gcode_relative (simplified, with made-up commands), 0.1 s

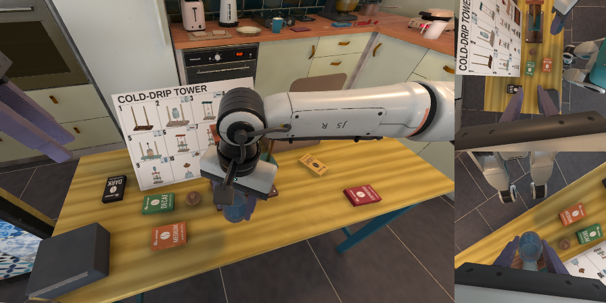R 355 23 119, 0 1 -100, 28 96 1, 58. L 342 336 294, 12 -17 -98, -83 -56 0, 38. Base. Head 8 46. Camera 150 11 522, 69 10 -72, 14 -99 0

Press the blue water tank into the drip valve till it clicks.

T1 G91 G1 X1.6 Y-1.5 Z20.7 A0.0 B0.0 C-0.8 S52.8
